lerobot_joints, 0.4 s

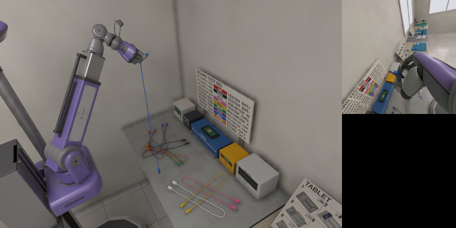R joints -24 138 93 -50 -104 107, 557 51 740, 75 5 -66, -4 -99 -12, 0, tips 18 38 104, 20 57 104, 7 33 70, -8 29 64, -17 31 56. Torso joints 697. Base. Camera 167 -891 1098, 37 73 -57, 85 -52 -12
{"j1.pos": -23.5, "j2.pos": 138.1, "j3.pos": 93.3, "j4.pos": -49.9, "j5.pos": -104.0, "j6.pos": 107.4, "grip.pos": 0, "thumb_x.pos": 17.9, "thumb_y.pos": 38.1, "thumb_z.pos": 104.5, "index_x.pos": 19.9, "index_y.pos": 56.9, "index_z.pos": 104.4, "middle_x.pos": 6.9, "middle_y.pos": 32.5, "middle_z.pos": 69.6, "ring_x.pos": -7.7, "ring_y.pos": 28.9, "ring_z.pos": 64.2, "little_x.pos": -16.7, "little_y.pos": 31.1, "little_z.pos": 56.4, "t1.pos": 697.2, "forward.pos": 0.0, "left.pos": 0.0, "turn_left.pos": 0.0}

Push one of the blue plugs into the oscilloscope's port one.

{"j1.pos": -23.4, "j2.pos": 138.1, "j3.pos": 93.0, "j4.pos": -50.5, "j5.pos": -104.4, "j6.pos": 107.1, "grip.pos": 0, "thumb_x.pos": 20.9, "thumb_y.pos": 59.3, "thumb_z.pos": 82.4, "index_x.pos": 22.5, "index_y.pos": 39.8, "index_z.pos": 93.3, "middle_x.pos": 6.9, "middle_y.pos": 32.7, "middle_z.pos": 69.5, "ring_x.pos": -8.0, "ring_y.pos": 29.2, "ring_z.pos": 62.6, "little_x.pos": -16.6, "little_y.pos": 31.2, "little_z.pos": 57.6, "t1.pos": 697.2, "forward.pos": 0.0, "left.pos": 0.0, "turn_left.pos": 0.0}
